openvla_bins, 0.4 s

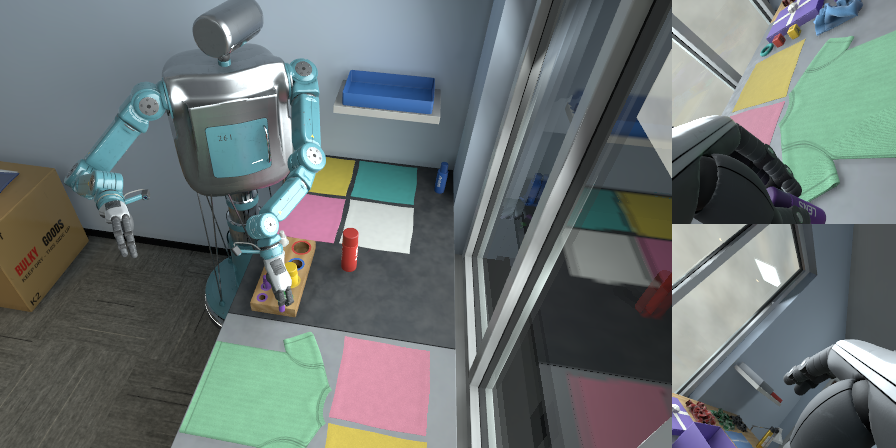R -482 65 1108, 32 95 -3, 31 -14 -94, 96, tips 15 -12 123, 21 106 124, 4 106 125. L -159 214 1341, -2 73 68, -55 -58 60, 10, tips 15 -34 124, 21 -58 125, 4 -60 125. Base. Camera 1193, 2 -73 -68

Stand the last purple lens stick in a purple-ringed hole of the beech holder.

128 128 128 128 128 128 255 128 128 128 128 128 128 128 128 128 89 109 154 131 118 120 0 128 128 128 128 128 128 128 128 128 128 128 128
